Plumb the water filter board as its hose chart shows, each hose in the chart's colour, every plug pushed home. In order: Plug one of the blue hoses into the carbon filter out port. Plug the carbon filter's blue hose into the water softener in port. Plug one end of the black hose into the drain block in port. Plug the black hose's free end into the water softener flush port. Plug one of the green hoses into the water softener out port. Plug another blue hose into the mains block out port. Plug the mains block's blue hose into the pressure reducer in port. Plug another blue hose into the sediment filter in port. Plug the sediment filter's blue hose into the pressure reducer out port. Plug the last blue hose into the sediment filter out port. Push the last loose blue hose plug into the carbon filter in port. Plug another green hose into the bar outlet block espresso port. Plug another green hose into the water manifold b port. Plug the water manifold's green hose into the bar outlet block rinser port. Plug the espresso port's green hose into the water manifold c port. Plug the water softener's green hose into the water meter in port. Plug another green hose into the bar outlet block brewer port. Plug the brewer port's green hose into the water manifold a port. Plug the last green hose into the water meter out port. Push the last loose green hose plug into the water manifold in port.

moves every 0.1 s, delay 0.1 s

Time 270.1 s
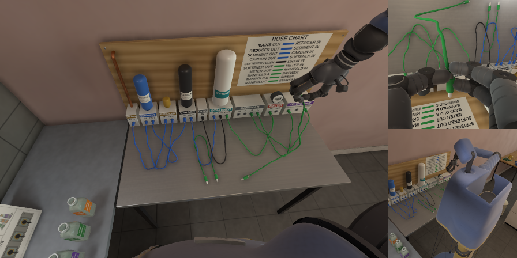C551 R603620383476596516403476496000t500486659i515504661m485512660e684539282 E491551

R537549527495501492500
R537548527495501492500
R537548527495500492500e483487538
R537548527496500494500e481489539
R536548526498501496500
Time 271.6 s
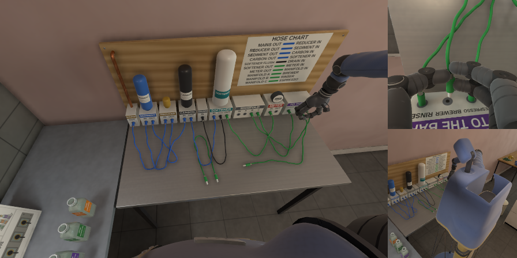C551 R660696426489599503401489498000t500486659i515504661m485512660e659547330 E491551

R497507508e491519512
Re495510507
R499497499
hold
hold
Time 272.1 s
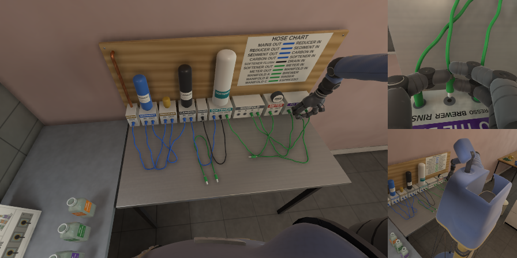C551 R659700431489599504401489498000t500486659i515504661m485512660e657552333 E491551

R501498500501497498500e496508503
R502498501502494496500e498510502
R501498501
Re496510505
R498497501e496513505
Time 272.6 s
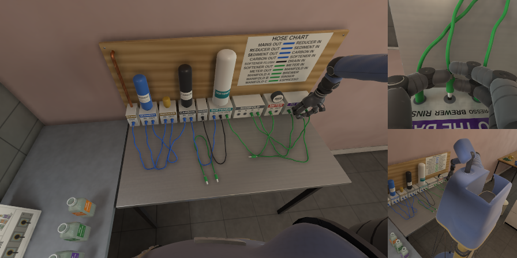C551 R660699432492600505401493493000t500486659i515504661m485512660e657553333 E491551

R499498501e495511506
R499499502e493509508
R498497504e492508510
R498498504
R498498504
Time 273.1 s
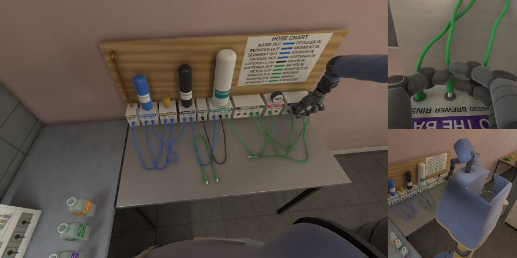C551 R660700433492600505401493493000t500486659i515504661m485512660e657557333 E491551

R498497503
R499497502
hold
hold
R498497503
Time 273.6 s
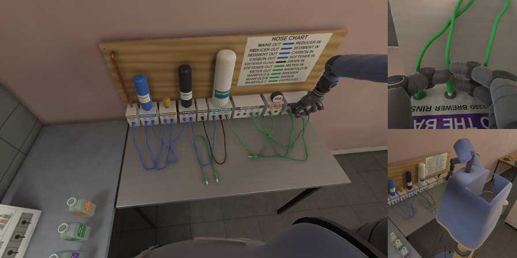C551 R660700435492600505401493493000t500486659i515504661m485512660e656557335 E491551

R497496505
R497497505
R497497506
R497496508
R497496510
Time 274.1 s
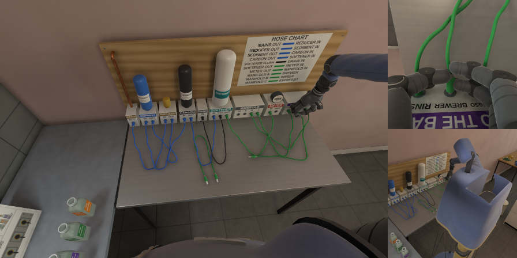C551 R660700436492600505401493493000t500486659i515504661m485512660e655558336 E491551

R496497511500499500500
R496498510
hold
R497497508
R498497503
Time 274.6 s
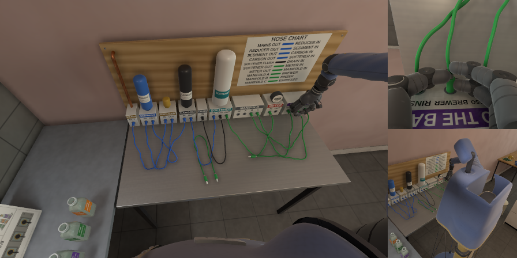C551 R660700438492600504401493493000t500486659i515504661m485512660e653558339 E491551

R498497497
R498497497
hold
hold
Rt500521486
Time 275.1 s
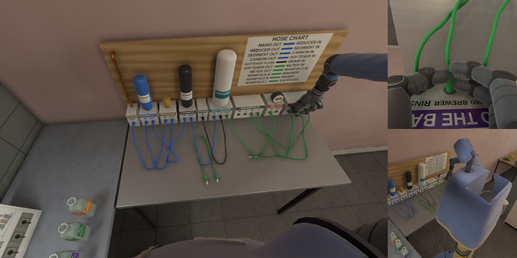C551 R660700437493600505401493492000t500485659i515504661m485512660e654558336 E491551

R497497498t500515490i500491492m500488493
Rt500503497i500505497m500500498
R498497498t500494500i500515499m500508500
Rt500493500i500515499m500509500
Rt500493500i500513500m500508501
Ri500505501m500503501
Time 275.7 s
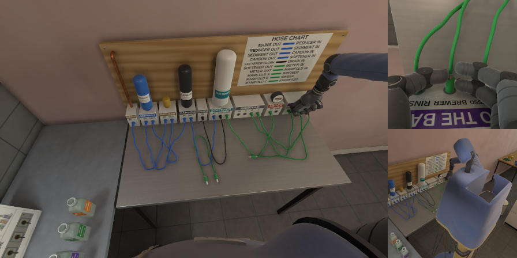C551 R660699437492600505401493492016t500480659i515518659m485518660e654558336 E491551

Rt500499500
R500497498t500496500i500502500m500503500
R501488495t500486500i500511500m500511500
R500478490500499500500t500478505i500519508m500519508
R494475480500493500500t500482509i500517509m500517509
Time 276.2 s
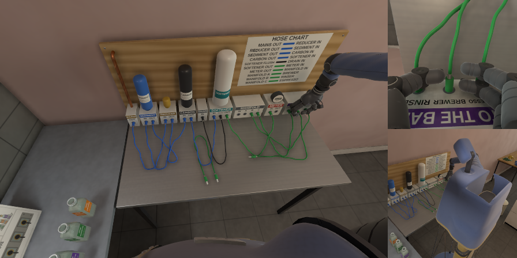C551 R660698436492600505401493492028t500474658i515524660m485524660e656557335 E491551

R484478470500485501500t500492507e517493480
R473486461499476501500
R464496455498469502500t500502501
R459501453497466502500
R459501452497466502500e509505487
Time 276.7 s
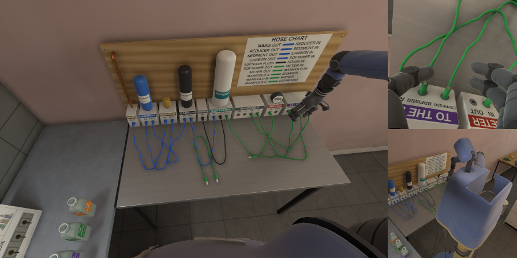C551 R649690420490600501409492460060t500458667i515540669m485540669e665551322 E491551

R460501451497465501500
R460502451497465501500t500499500
R458501451496466501500
R458501451496466500500
R458501452496465500500e495496507
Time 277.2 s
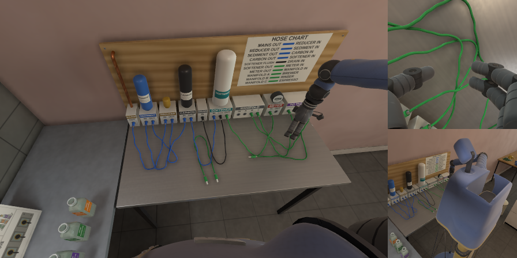C551 R627691394492599490451488414060t500458667i515540669m485540669e670551315 E491551

R459503453496466500500
R464511458497471499500
R471520466498477499500
R483524480498486500500
R493523491499494501500e495519507
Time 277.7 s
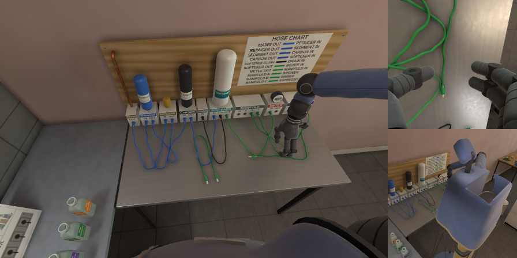C551 R608696372501599484505484401060t500458667i515540669m485540669e668551320 E491551

R498514497e499514501
R500504498500500500500e501507498
R499497499
hold
hold
